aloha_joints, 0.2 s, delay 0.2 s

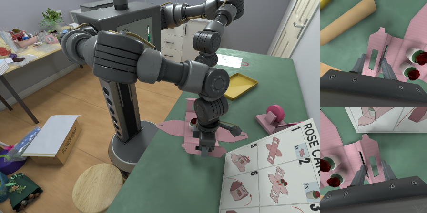R joints 105 14 -121 77 -62 18 -56, 624 -163 68, 6 4 -100, 51 -86 -1, 45. L joints 107 9 -113 108 -67 6 39, 479 80 69, 7 3 -100, 51 -86 1, 45. Torso joints 711. Base. Camera 726 -519 585, -49 56 -67, 76 65 -2
[1.863, 0.150, -1.978, 1.889, -1.177, 0.103, 0.679, 0.41, 1.832, 0.243, -2.120, 1.341, -1.083, 0.320, -0.985, 0.41, 0.711, 0.000, 0.000, 0.000]

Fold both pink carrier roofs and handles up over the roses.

[1.863, 0.156, -1.978, 1.897, -1.179, 0.102, 0.681, 0.77, 1.833, 0.238, -2.125, 1.340, -1.088, 0.313, -0.984, 0.75, 0.711, 0.000, 0.000, 0.000]
